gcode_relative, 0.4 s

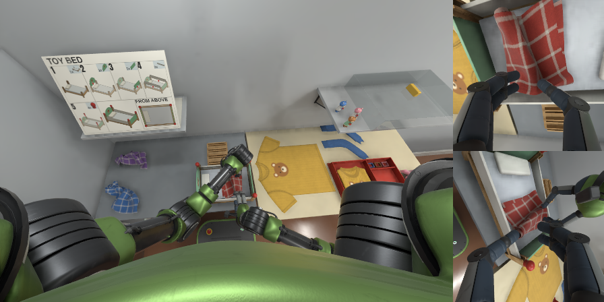R 263 -64 168, 75 15 -65, 67 -17 73, 30, tips 0 -24 146, 12 23 146, -12 23 147. L 412 -55 118, -5 -15 -99, 23 96 -16, 29, tips 0 24 145, 12 -22 146, -12 -23 147. Base. Camera 96 -5 976, 47 -3 -88, -6 -100 0

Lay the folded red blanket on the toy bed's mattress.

T1 G91 G1 X0.0 Y0.0 Z0.0 A0.0 B0.0 C0.0 S29.9
T2 G91 G1 X-0.2 Y-3.4 Z-26.2 A0.1 B-0.2 C8.1 S28.9
